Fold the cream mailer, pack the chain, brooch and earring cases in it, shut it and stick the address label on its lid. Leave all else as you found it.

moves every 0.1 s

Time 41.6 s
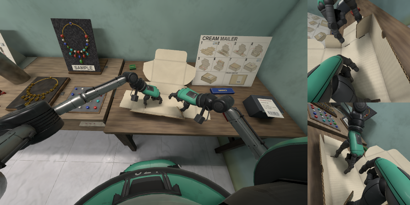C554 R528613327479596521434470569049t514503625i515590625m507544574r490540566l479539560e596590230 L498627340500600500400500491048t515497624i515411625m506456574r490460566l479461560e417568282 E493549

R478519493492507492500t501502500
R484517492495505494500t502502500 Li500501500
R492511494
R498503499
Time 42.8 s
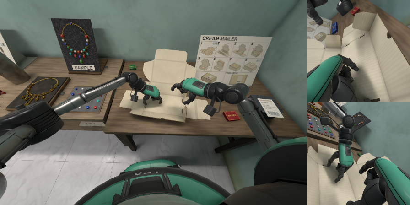C554 R530596329475594525433465565049t515503624i515590625m507544574r490540566l479539560e598589235 L498627340500600500400500491048t515496623i515410625m506456574r490460566l479461560e417568282 E493549

Lt497500501
hold
hold
hold
hold
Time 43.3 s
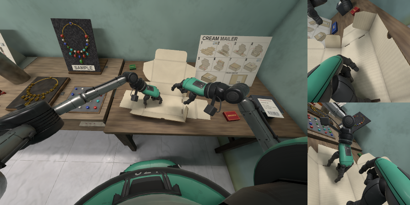C554 R530596329475594524433465565049t515503624i515590625m507544574r490540566l479539560e598589235 L498627340500600500400500491048t515496624i515410625m506456574r490460566l479461560e417568282 E493549

R518511503499494497500t500503497i500494492
R536521504498488495500t500508490i501489483
R544525505497485496500t501512486i501491488e518484499
R544525505497485496500t500510497i500494501m500500499r500500499l500500499e512488503
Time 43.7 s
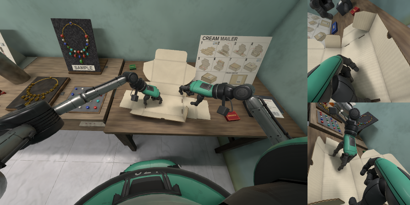C554 R543603329476595519423470556034t516513614i516579611m507544574r490540566l479539560e604584234 L498627340500600500400500491048t515496624i515411625m506456574r490460566l479461560e417568282 E493549

R543524505497485495500t499499497i500500497m500499500r500499500l501500500e510490507
R543524504497485494500t500500497i500500498r500500501l501500500 Li500500501
R543525504498485494500t500510494i501492496m500500499r500500499l500500499
R543526504497485495500t500500497i500500498m499500500r500501500l499500500
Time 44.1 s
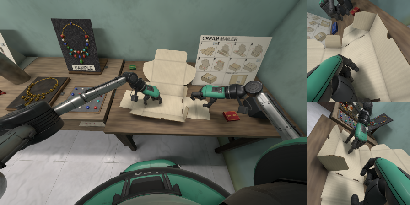C554 R559612330479597511412476540030t516515611i516578610m507543574r490540566l479539560e608580238 L498627340500600500400500491048t515496624i515411625m506456574r490460566l479461560e417568282 E493549

R543525505497485495500t500501500i500499499
R541526504497486495500t501496498i500505499m500500501r500500501l500500501 Li500499500
R528528503498490496500i500502499 Li500499499
R513529502499495497500i500502499l501500500
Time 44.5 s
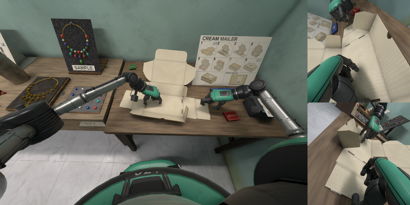C554 R578625331484599503404483520029t516517608i516577608m506543574r490540566l478539560e610577245 L498627340500600500400500491048t515496624i515411626m506456574r490460566l479461560e417568282 E493549

R504524502t500499499
R501516502
R500508501
Li500499500
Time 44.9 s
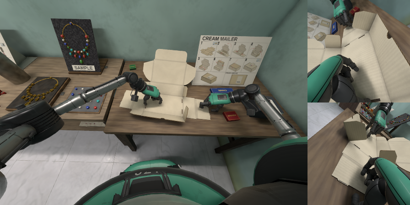C554 R579632331485599503403485519029t516516607i516578608m506543574r490540566l479539560e608579247 L498627340499600500400500491048t515496624i515410625m506456574r490460566l479461560e417568283 E493549

R499503501 Lt497501500
hold
hold
R495503502 L497514500t497501499i500499500
R490503502 L497516500
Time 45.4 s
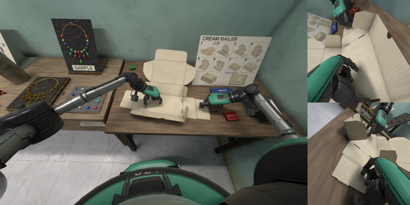C554 R579632331486599503403485519030t516516607i516578608m506543574r490540566l479539560e608579247 L498627341500600500400500491048t515496624i515411625m506456574r490460566l479461560e417568283 E493549

R487503503 L496517500
R487502503
R487502504
R487503503t500501500 Li499498500
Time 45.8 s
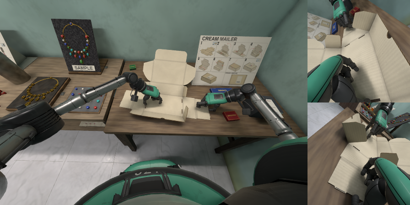C554 R575632332486599503403486519032t516513608i516578608m506543574r490540566l479539560e607580248 L498627341500600500400500491048t515497623i515411625m506456574r490460566l479461560e417568283 E493549

R488503503 Lt497500501
R490504502t499505499
Li500496500
Rt499507498
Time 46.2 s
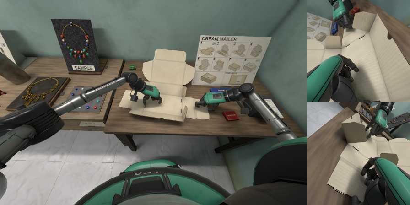C554 R573631332487599503403486519034t516512608i516578608m506543574r490540566l479539560e607580248 L498627341500600500400500491050t514499624i514412625m506456574r490460566l479461560e417568283 E493549

Lt498497500i500495500
R493504501t499508498 Lt498496500i501495500
R494503501t499508498 Lt498495501i501494500
R494501502500500504500t499508497 Li501494500
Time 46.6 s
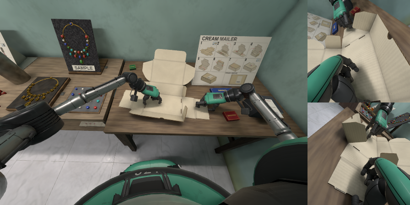C554 R574632332486599503403486519032t516514608i516578608m506543574r490540566l479539560e607580248 L498627341500600500400500491050t515499624i515412625m506456574r490460566l479461560e416568283 E493549

R493498502501500507500 Lt499495501i501494500
R493496502501500508500 Lt498494501
R493494502501500507500t500507496 Li500493500
R492492502501500507500 Lt498492500
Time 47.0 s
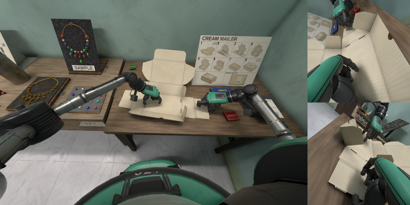C554 R574629332477597505405476519030t516515608i516578608m506543574r490540566l479539560e606581247 L498627341500600500400500491051t514500624i515411625m506456574r490460566l479461560e416568282 E493549

R492492502501499507500 Lt500493501i500501500
R491492502501499508500t499507496 Lt501488501i501509500m500500497r500500498l500500498
R490491502501500508500t499507496 Lt501482501i501513500r500500497l501500497
R489488502500500507500 Lt502478500i502514499m500500497r500500497
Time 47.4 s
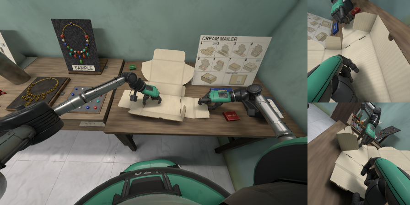C554 R573626332469595507407468518028t516518606i516578608m506543574r490540566l479539560e606582246 L498627341501600501400501491052t514503624i514414625m506456572r490460564l479461558e416568282 E493549

R486486503500499506500t500504498 Lt502473500i502517499m500500497r500500497l501499497
R483484504500499506500 Lm500500497r500500497
R485481504501500505500t501496502 Lt501482500i502511498m500500497r500500497l500500498
R489483503t500494503 Lt501487500i501507498m500500497r500500497l500500498
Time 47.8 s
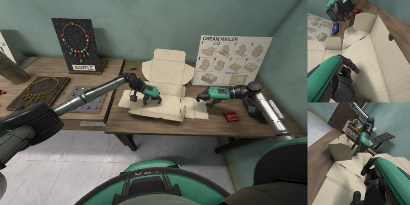C554 R567618333461592508410461517024t516521605i516578608m506543574r490540566l479539560e605583246 L498627341502600501400502491046t515497624i515417624m506456568r490460561l479460555e417569282 E493549

R495489502500500500500 Lt501491500i501504499m500500497l500500498
R512500500499500499500 Lt501494500i501499500m500500497r500499498l500499498
R526512498 Lt501495501i501498501
R528523497 Lt501496501i501496501m500500501r499499500l500500501
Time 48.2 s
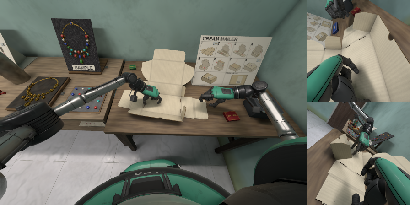C554 R572619332462592508410461518029t516516607i516578608m506544574r490540566l479539560e606582246 L498627341501600501400501491045t515498624i515419623m506456565r490459558l479459552e417568282 E493549

R520529498 Lt500497501i500496501m500500503r499499502
R505526500500500499500 Li500495501m500500504r500500503l500501503
R491516503 Lt501498501m500500503r500500503
R483502505500500500500 Lt501498500m500500503r500501503l501500502
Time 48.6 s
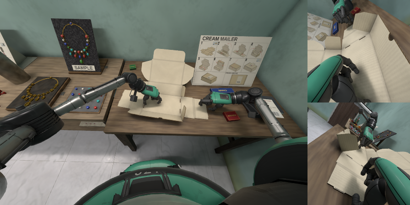C554 R573627332462592508410461518029t516516607i516578608m506544574r490540566l479539560e604583246 L498627341501600501400501491045t514498624i515419623m506456569r490459561l478460555e417568282 E493549

R480490505500500501500e500500500 Li500494500l501500502
R480482505500500503500 Lm500500502r500500502
R481479504500500504500
R488486503 Li500494501m500500501r500500501l500500501
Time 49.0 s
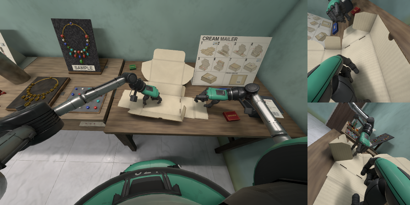C554 R564619333458591508411458517029t516516607i516578608m506544574r490540566l479539560e604584247 L498628341501600501400501491046t514498624i515419622m506456571r490459564l479460557e417568282 E493549

R496495502500500502500 Lm500500501
Lt500499501
hold
Lm500500501r500500501
hold
Lt501499500
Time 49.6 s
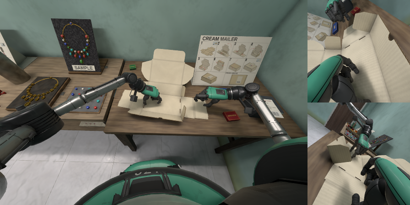C554 R564619333457590508412456517029t516516607i516578608m506544574r490540566l479539560e604584247 L498627341501600501400501491045t514498624i515419623m506456573r490459565l479460558e417568282 E493549

R500502502
hold
hold
hold
R511504500498500492500
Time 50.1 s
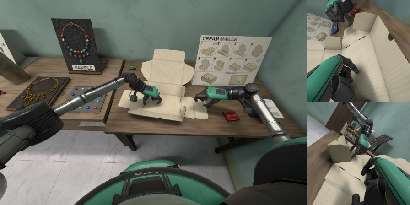C554 R564619333457590508412456517029t516516607i516578608m506544574r490540566l479539560e604584247 L498628341501600501400501491045t514498624i515419623m506456573r490459565l479460558e417568282 E493549

R522509499497500483500
R525513498496500481500
R523516498496500483500
R515520500498500489500
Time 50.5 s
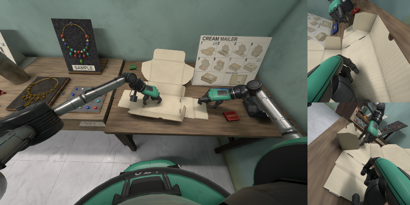C554 R574624332481598504404480519029t516516607i516578608m506544574r490540566l479539560e609579247 L498628341501600501400501491045t514498624i515419623m506456573r490459565l479460558e417568282 E493549

R506523501499500495500
R501519501
R500512502
R500506502
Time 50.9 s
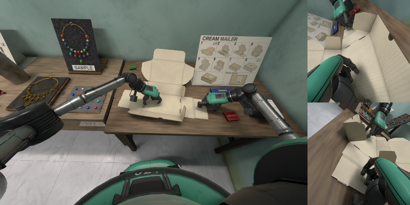C554 R576631331485599503403485519029t516516607i516578608m506544574r490540566l479539560e608580247 L498628341501600501400501491045t514498624i515419623m506456573r490459565l479460558e417568282 E493549

hold
R500502501t500499500
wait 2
R496502502 L499516498
R491502503
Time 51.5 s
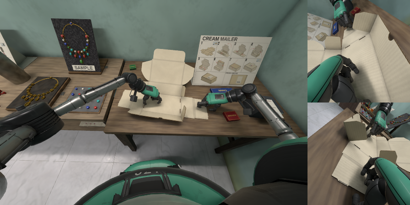C554 R576632332485599503403485519029t515516607i516578608m506544574r490540566l479539560e608580248 L498628341501600501400501491045t514498624i515419623m506456573r490459565l479460558e417568282 E493549

R488502503 L499517498
R488503503t501500500
R489503503
R488503503
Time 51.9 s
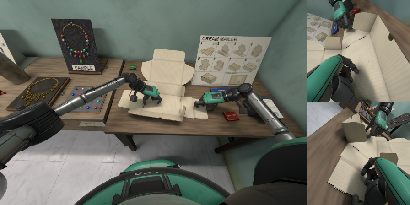C554 R572632333486599503403486519032t516514607i516578608m506544574r490540566l479539560e607580248 L498628341501600501400502491046t514499624i515419623m506456573r490459565l479460558e417569282 E493549

R489504502
Rt500505499
Rt500506498
Rt500507498
Rt500508498
Rt500509497
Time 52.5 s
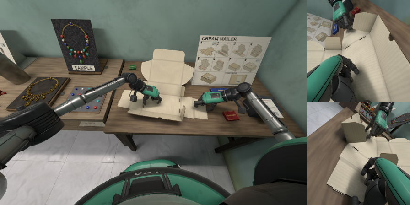C554 R571631333487599503403486519034t516512608i516578608m506544574r490540566l479539560e606580249 L498628341501600501400502491046t514500624i515421622m506456573r490459565l479460558e416569282 E493549

R492504501t500510497
R493502501500500505500
R493498502501500507500t500509497
R492496502501500508500t500509496
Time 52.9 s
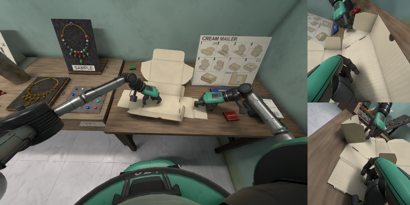C554 R571631333483598504403482519032t516514608i516578608m506544574r490540566l479539560e606581248 L498628341501600501400502491047t514501624i515421622m506456573r490459565l479460558e416569282 E493549

R492495502501500508500
R492493502501500508500t499509495
R491492501501500508500
R490492502501500508500
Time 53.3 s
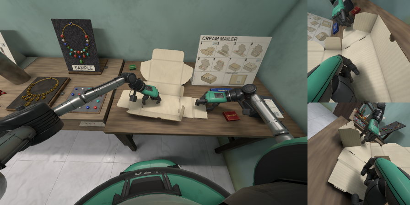C554 R571628333473596506406472519030t516516608i516578608m506544574r490540566l479539560e605582247 L497628341501600501400501491048t514502623i515423622m506456573r490459565l479460558e416569282 E493549

R490491502501499508500t499508495
R487488503501499507500
R484486503501499507500
R484484504501500505500t500499500
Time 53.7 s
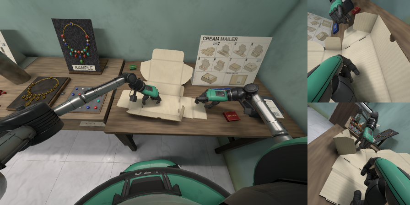C554 R567623333464593507409463518022t516524603i516578608m506544574r490540566l479539560e605583247 L498628341501600501400502491048t514502623i515423622m506456573r490459565l479460558e417569282 E493549

R487482504500500504500t500493503
R493484503t500493503
R501489501
R516501499500500499500
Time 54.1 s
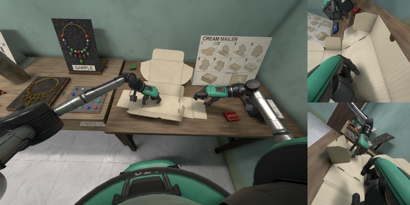C554 R563616333461592508410460518029t516517607i516578608m506544574r490540566l479539560e605583247 L498628341501600501400501491048t514502624i515423622m506456573r490459565l479460558e417569282 E493549

R528513498
R528524498
R519530499
R503525501e498503502
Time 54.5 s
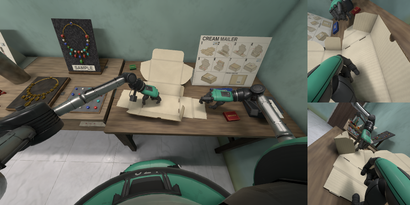C554 R573624332461592508410461518029t516517607i516578608m506544574r490540566l479539560e605583246 L497628341501600501400501491048t514503623i515423622m506456573r490459565l479460558e417569282 E493549

R490514504
R484501505
R481490504500500501500
R480482504500500503500
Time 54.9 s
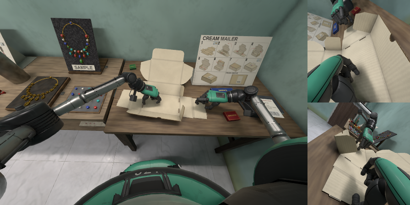C554 R567625333461592508410460518029t516517607i516578608m506544574r490540566l479539560e604584247 L498627341501600501400501491048t514503623i515423622m506456573r490459565l479460558e417568282 E493549

R482480504500500505500
R489486504
hold
hold
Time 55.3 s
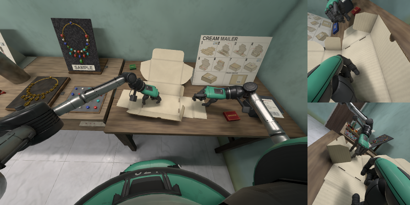C554 R562618334458590508412457517029t516517607i516578608m506544574r490540566l479539560e604584247 L498627341501600501400501491048t514503623i515423622m506456573r490459565l479460558e417568282 E493549

hold
hold
R515507500498500489500
R529514498496500479500
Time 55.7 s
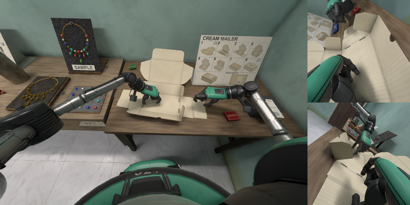C554 R566620333467594507407467518029t516517607i516578608m506544574r490540566l479539560e605583247 L498627341501600501400501491048t514503623i515423622m506456573r490459565l479460558e417568282 E493549

R529522498496500480500
R520527499497500486500
R511525500
R504519501500500497500
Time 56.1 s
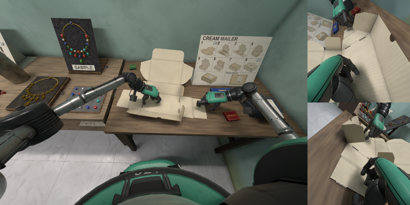C554 R574629332484599503403483519029t516517607i516578608m506544574r490540566l479539560e608579247 L498627341501600501400501491048t514503623i515423622m506456573r490459565l479460558e417568282 E493549

R501512502500500499500
hold
hold
Rt500499501
R500503501
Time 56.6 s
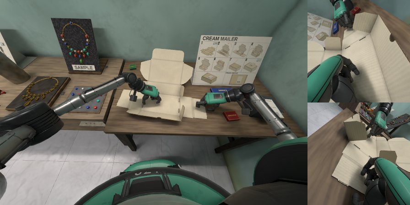C554 R574632332485599504403485519029t516517607i516578608m506544574r490540566l479539560e608580248 L498627341501600501400501491048t514503623i515423622m506456573r490459565l479460558e417568282 E493549

R496503502t500498501
R491503503
R488503503t500499500
R488504503
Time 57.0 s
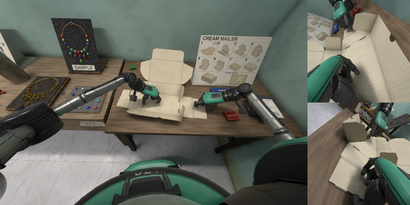C554 R571631333485599504403485519031t516515607i516578608m506544574r490540566l479539560e607581248 L498627341501600501400501491048t514503623i515423622m506456573r490459565l479460558e417568282 E493549

R489504503
R487504503
Rt500503499
Rt500505499
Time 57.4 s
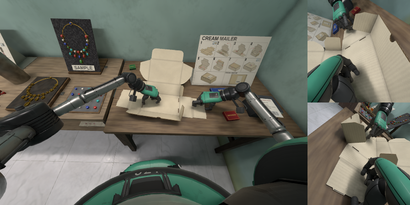C554 R569631333486599504403486519035t517511608i516578608m506544574r490540566l479539560e606581249 L497627342501600501400501491048t514504623i515424622m506456573r490459565l479460558e416568282 E493549

Rt499507498
R491505501t499508498
Rt499509498
Rt499510497
R492505502t499511497
R492505501t499511496
R491502502500500505500t499511496
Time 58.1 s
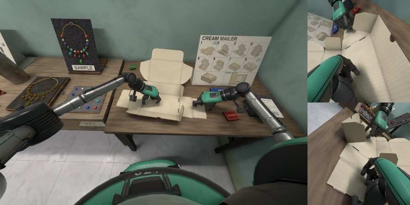C554 R569631333486599504403486519033t516513608i516578608m506544574r490540566l479539560e606581249 L497627342501600501400501491048t514504623i515424622m506456573r490459565l479460558e416569282 E493549

R491499502501500507500t499511496
R490497502501500509500t498511495
R490495502501500509500
R489493502501499508500t498511494 L501516496
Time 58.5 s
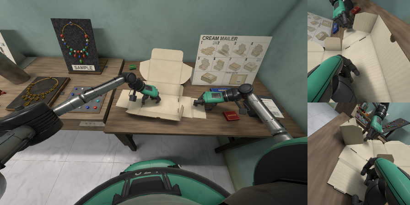C554 R569630333478597505405477520031t516514609i516578608m506544574r490540566l479539560e605582247 L497627341501600501400501491049t514505623i515425622m506456573r490459565l479460558e416568282 E493549

R489492502501499508500t499511494 Lt501490501i500488502
R489492502501500509500t499511493 Lt501486501i501492502m500500499r500500499
R488491501501500509500t499510493 Lt501481502i501496502m500500497r500500497l500500498
R485488502501499508500 Lt501481502i501494502
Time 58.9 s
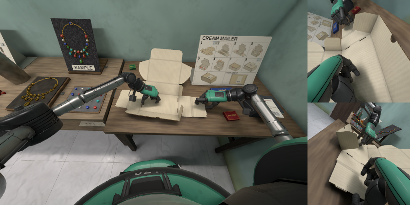C554 R569626333470595507407469519029t515517607i516578608m506544574r490540566l479539560e605583247 L496627342501600501400501490050t515506623i515427621m506456572r490459564l479460558e415568282 E493549

R482485503501499507500 Lt501483502i501491502m500500497r500500497l501499498
R483484504500500505500t500498500 Lt501478502i500496502m500500497r500500497l501499498
R486482504500500504500t501492504 Lt501477501i500499501m500500497l500499498
R493484502t501492504 Lt501482502i500496502m500500497r500499497l500500498
